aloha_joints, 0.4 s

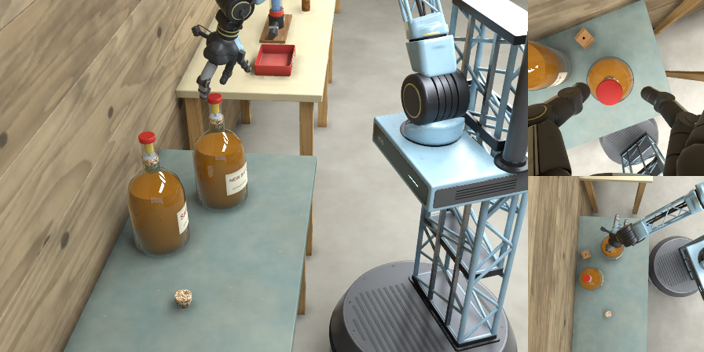R joints 87 25 72 118 131 -47 -31, 581 -314 387, 21 -25 -94, -72 -69 3, 72, tips 0 -49 176, 30 124 157, 0 46 178, -30 125 157. Torso joints 480. Camera 864 1389 1254, -20 -80 -57, -96 26 -3
[1.511, 0.440, 1.252, 2.057, 2.283, -0.814, -0.546, 0.47, 0.000, -0.049, 0.176, 0.030, 0.124, 0.157, 0.000, 0.046, 0.178, -0.030, 0.125, 0.157, 0.480]

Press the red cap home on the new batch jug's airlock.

[1.615, 0.426, 1.287, 2.091, 2.299, -0.783, -0.607, 0.47, 0.000, -0.048, 0.175, 0.030, 0.124, 0.158, 0.000, 0.046, 0.178, -0.030, 0.125, 0.157, 0.480]
